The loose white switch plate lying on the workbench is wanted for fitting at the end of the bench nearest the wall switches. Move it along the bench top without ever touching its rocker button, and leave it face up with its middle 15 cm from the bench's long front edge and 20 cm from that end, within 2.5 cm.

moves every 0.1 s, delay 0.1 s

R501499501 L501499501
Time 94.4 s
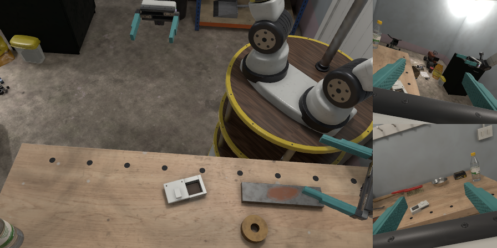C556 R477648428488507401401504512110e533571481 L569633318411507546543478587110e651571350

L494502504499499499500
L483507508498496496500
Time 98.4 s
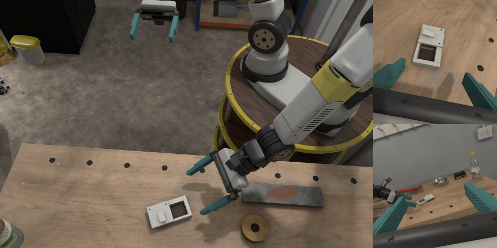C556 R476648428488507401401505512110e534571481 L509698321432570477468500595110e590573355

L476516488e466518500
L480512492499500501464e472515502
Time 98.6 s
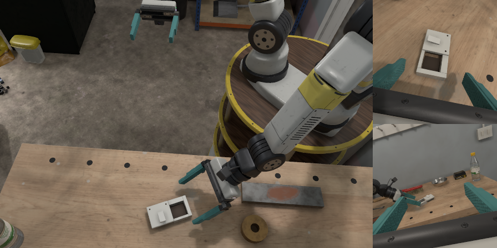C556 R476648428488507401401505512110e534571481 L503702317433570477467500594110e583577355

L486507495499500501500
L492505497
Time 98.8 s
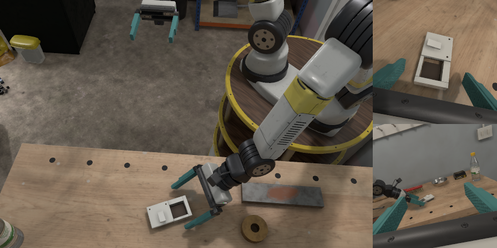C556 R476648428488507401401505512110e534571481 L499705316432570477467500595110e579580355

L497502498
hold
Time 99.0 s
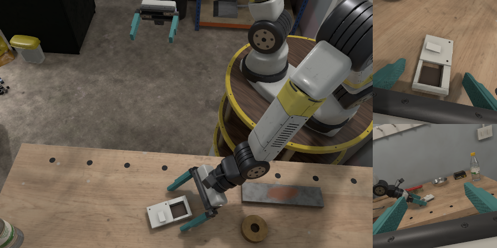C556 R476648428488507401401505512110e534571481 L498705315432570476467500594110e578580355

hold
L502499500500500500460
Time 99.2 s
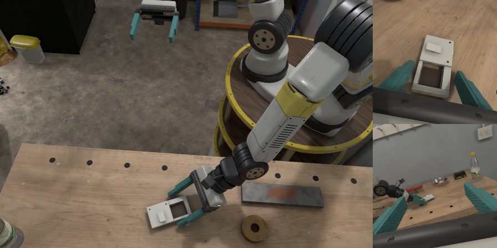C556 R476648428488507401401505512110e534571481 L497706315432570476467500594074e577580355

L502499500500500500460
L501500500500500500490
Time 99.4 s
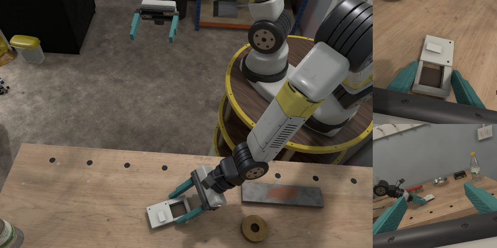C556 R476648428488507401401505512110e534571481 L497706315432570476467500594061e578580355

L501500500500500500490
L501499500500500500490
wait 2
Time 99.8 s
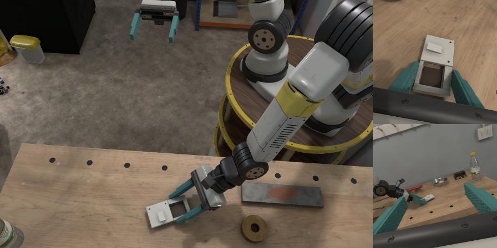C556 R476648428488507401401505512110e534571481 L497706315433570476467500594061e577580355

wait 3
L498496501
L493493502
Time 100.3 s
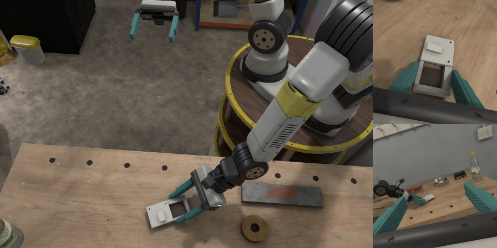C556 R476648428488507401401505512110e534571481 L497705315433570476467500594061e578580355

L482494504e489502510
L473497506e478507517
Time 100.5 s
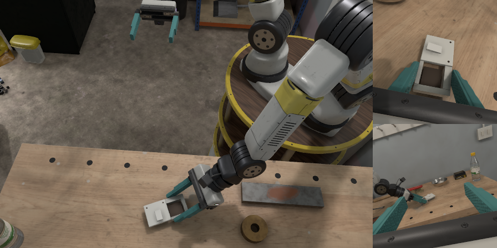C556 R476647428488507401401505512110e534571481 L493704316433570476467500594061e576580357

R501500500 L463498508e473511519
L456499509e471514520
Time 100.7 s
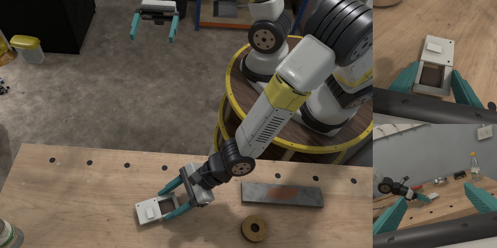C556 R476648428488507401401505512110e534571481 L487704317433570476467500594061e573581360

L453499510e471517517
L453499510e473518515
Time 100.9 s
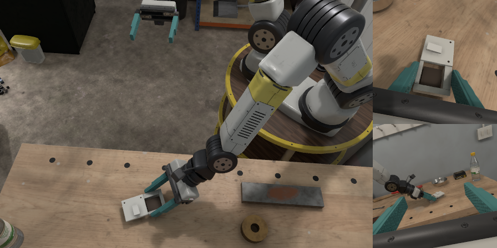C556 R476648428488507401401505512110e533571481 L474704319433570476467500594061e564586365

L453498510e476519510
L453498510e478521506
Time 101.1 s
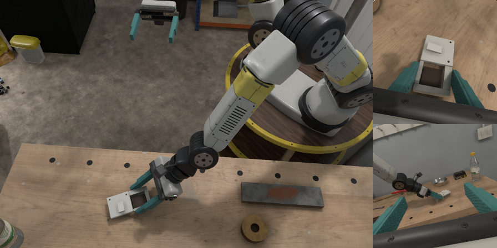C556 R476648428488507401401505512110e534571481 L463704322433570476467500594061e559590368

L453499510e479522503
L453499509
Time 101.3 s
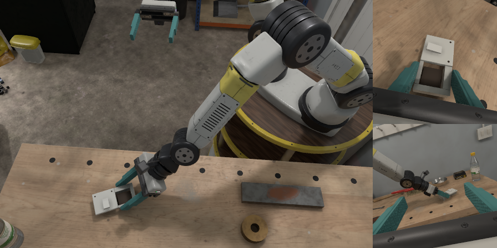C556 R476648428488507401401505512110e534571481 L453704324433570476467500594061e555594369

L453498509
L454498509
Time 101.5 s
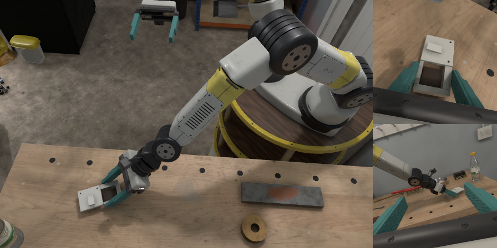C556 R476648428488507401401505512110e534571481 L442704326433570476467501594061e551599367

L459498509
L466499507
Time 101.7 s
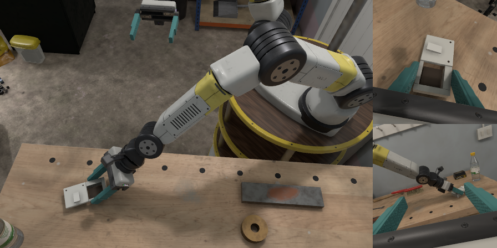C556 R476648428488507401401505512110e534571481 L434704328433570476467501594061e549603366

L475500505
L484502503
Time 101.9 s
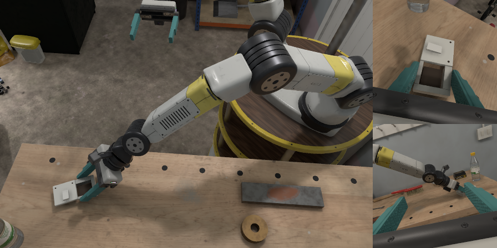C556 R476648428488507401401505512110e534571481 L426704329433570476467500594061e545610364

L491503502
L496503501
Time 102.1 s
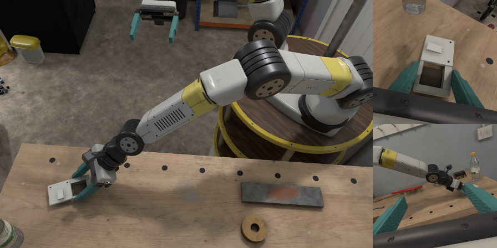C556 R476648428488507401401505512110e534571481 L424705329433570476467500594061e544612363

hold
L501500501
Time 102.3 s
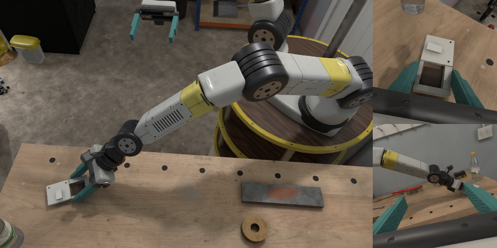C556 R476648428488507401401505512110e534571481 L423706330432570476467500594061e544614364

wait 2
L502500500500500500540
L502500500500500500540
L502500500500500500540
